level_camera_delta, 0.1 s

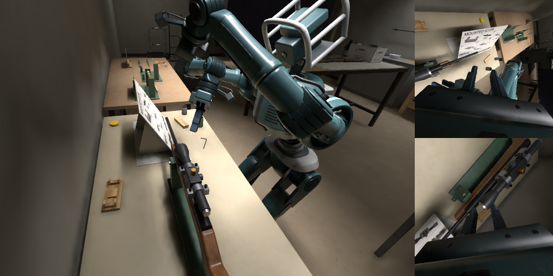R -21 351 588, -26 85 -46, -8 -49 -87, 30. L -72 153 643, -34 71 62, 26 -56 79, 30. Base. Camera 629, 4 55 83, 100 -7 0

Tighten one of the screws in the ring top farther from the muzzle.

R493496521491513491500 L500500500 B500500500
